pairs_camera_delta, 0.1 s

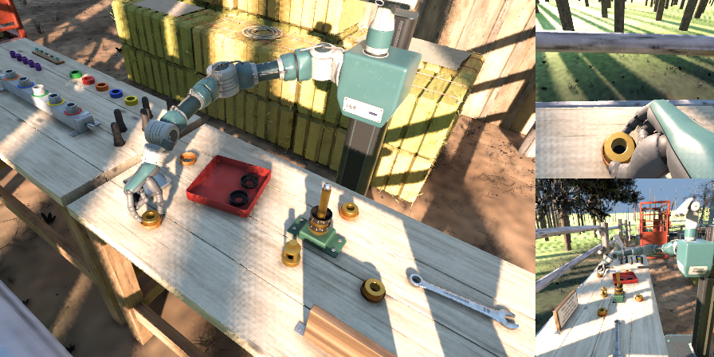R -321 96 939, 26 94 22, -83 33 -46, 26, tips 15 19 124, 14 74 125, 7 45 62, -10 43 56, -22 42 50. Base. Camera 731, 5 -76 -65

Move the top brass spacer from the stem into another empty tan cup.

position x=+0 y=-1 z=+0 rotation rx=+0.1 ry=-0.2 rz=-0.2 grip=+1 thumb thumb_x=+0 thumb_y=+0 thumb_z=+0 index index_x=+0 index_y=+1 index_z=+0 middle middle_x=+0 middle_y=+0 middle_z=+0 ring ring_x=+0 ring_y=-1 ring_z=+0 little little_x=+0 little_y=+0 little_z=+0 | base forward=+0 left=+0 turn_left=+0.0
